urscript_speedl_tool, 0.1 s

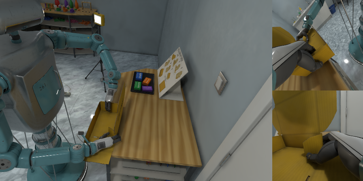R -63 809 580, 29 54 79, 94 -33 -12, 42, tips 32 22 122, 21 80 125, 5 79 125. L -112 791 797, 0 100 -2, 8 2 100, 17, tips 16 -37 122, 21 -68 125, 4 -70 124. Base. Camera 818, 6 62 78, 100 -9 0

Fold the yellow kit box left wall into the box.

speedl(in_tool([0.000, 0.000, 0.000, 0.00, 0.00, 0.00]), a=5) # right
rq_move(127) # right
set_thumb([0.000, 0.000, 0.000]) # right
set_index([0.000, 0.000, 0.000]) # right
set_middle([0.000, 0.000, 0.000]) # right
speedl(in_tool([-0.008, -0.004, -0.005, 0.00, 0.00, 0.00]), a=5) # left
rq_move(255) # left
set_thumb([0.000, 0.000, 0.000]) # left
set_index([0.000, 0.000, 0.000]) # left
set_middle([0.000, 0.000, 0.000]) # left
set_base([0.000, 0.000, 0.00])
